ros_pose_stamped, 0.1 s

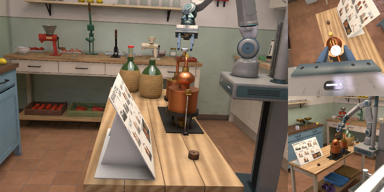R 431 239 1137, 8 62 -78, 99 -14 0, 48. Base. Camera 543 1585 1231, 5 -97 -25, -100 -7 5
pose: {position: {x: 0.4311, y: 0.2391, z: 1.1368}, orientation: {x: -0.711, y: -0.620, z: -0.251, w: 0.220}}
gripper: {position: 0.0480}
base: {forward: 0.0000, left: 0.0000, turn_left: 0.000}

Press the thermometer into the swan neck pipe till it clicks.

pose: {position: {x: 0.4311, y: 0.2392, z: 1.1427}, orientation: {x: -0.710, y: -0.620, z: -0.251, w: 0.220}}
